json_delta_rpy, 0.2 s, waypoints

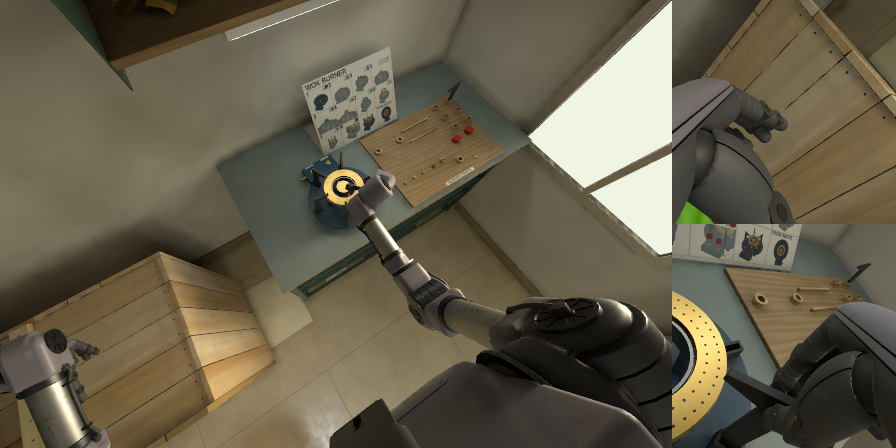R 504 -376 162, 2 -4 -100, 59 -81 4, 2, tips 15 37 124, 21 54 125, 5 53 125, -12 43 55, -28 41 51. L 411 524 292, -54 21 -81, -84 -13 52, 96, tips 15 12 123, 26 -105 124, 5 -106 125, -16 -106 122, -40 -102 103. Base. Camera 208 -29 943, 31 -19 -93, -53 -85 0

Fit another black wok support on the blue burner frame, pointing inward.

{"right": {"position": {"x": -1.0, "y": 0.1, "z": -3.6}, "rotation": {"roll": 0.0, "pitch": 0.1, "yaw": 0.0}, "grip": 0.00, "thumb": {"thumb_x": 3.5, "thumb_y": 27.9, "thumb_z": -13.0}, "index": {"index_x": -1.0, "index_y": -16.9, "index_z": -7.9}, "middle": {"middle_x": 0.0, "middle_y": -13.5, "middle_z": -8.3}, "ring": {"ring_x": 0.2, "ring_y": -0.8, "ring_z": 0.6}, "little": {"little_x": 0.2, "little_y": 0.1, "little_z": 0.0}}, "left": {"position": {"x": -0.3, "y": 0.2, "z": 0.1}}, "base": {"forward": 0.1, "left": -0.2, "turn_left": 0.0}}
